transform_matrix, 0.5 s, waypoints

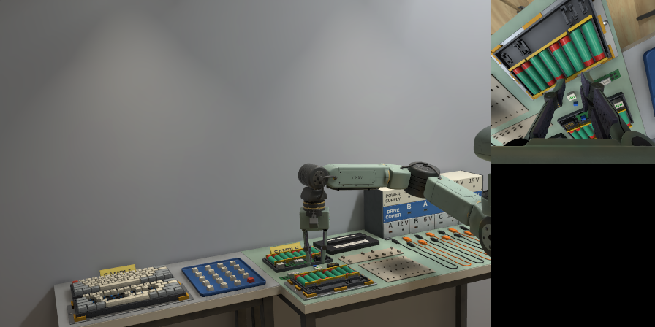R 679 248 867, 0 0 -100, 70 72 1, 27. Camera -548 1328 1453, 81 -56 -18, -58 -82 -6
matrix: -0.717 0.697 0.003 0.679 0.697 0.717 0.004 0.248 0.000 0.005 -1.000 0.867; gripper: 0.027

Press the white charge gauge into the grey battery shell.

matrix: -0.955 0.295 0.000 0.711 0.295 0.955 -0.002 0.210 0.000 -0.001 -1.000 0.850
